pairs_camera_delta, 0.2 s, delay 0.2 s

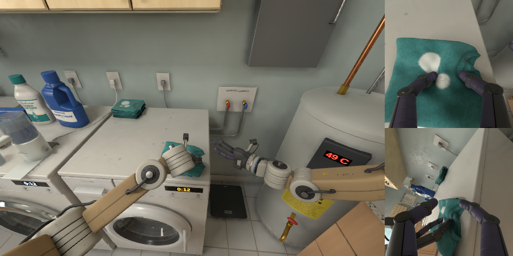R 93 74 622, -70 -29 65, 39 60 69, 39, tips 0 -29 146, 0 27 147. L -22 127 630, 6 18 98, 100 5 -7, 39, tips 0 27 146, 0 -29 147. Base. Head -3 36. Camera 491, 0 -81 -58

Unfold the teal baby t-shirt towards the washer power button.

R: position x=+5 y=+4 z=-1 rotation rx=-0.3 ry=+1.4 rz=+2.6 grip=+1 thumb thumb_x=+0 thumb_y=+0 thumb_z=+0 index index_x=+0 index_y=+0 index_z=+0 | L: position x=+4 y=+0 z=-1 rotation rx=+0.1 ry=+0.0 rz=+0.0 grip=-18 thumb thumb_x=+0 thumb_y=-8 thumb_z=-2 index index_x=+0 index_y=+13 index_z=-3 | base forward=+0 left=+0 turn_left=+0.0
